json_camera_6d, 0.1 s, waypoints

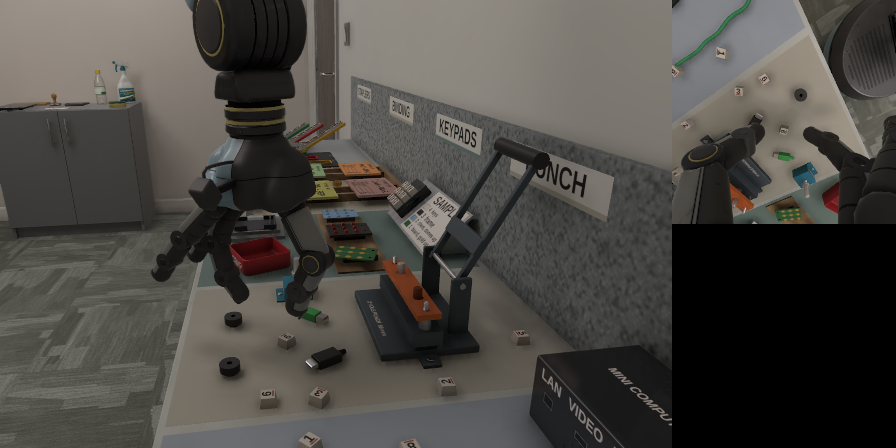R -78 74 571, 1 94 33, -90 -14 42, 52, tips 0 -38 176, 30 125 157, 0 37 178, -30 125 157. Camera 351, -1 -94 -33
{"arm": {"position": [-0.078, 0.074, 0.571], "rotation": [-0.440, 0.304, -0.845, -0.898, -0.135, 0.419], "gripper": 0.052, "thumb": [0.000, -0.038, 0.176], "index": [0.030, 0.125, 0.157], "middle": [0.000, 0.037, 0.178], "ring": [-0.030, 0.125, 0.157]}}

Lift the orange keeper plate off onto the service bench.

{"arm": {"position": [-0.028, 0.055, 0.596], "rotation": [-0.690, 0.246, -0.680, -0.724, -0.222, 0.653], "gripper": 0.087, "thumb": [0.000, -0.058, 0.176], "index": [0.030, 0.125, 0.157], "middle": [0.000, 0.056, 0.178], "ring": [-0.030, 0.125, 0.157]}}
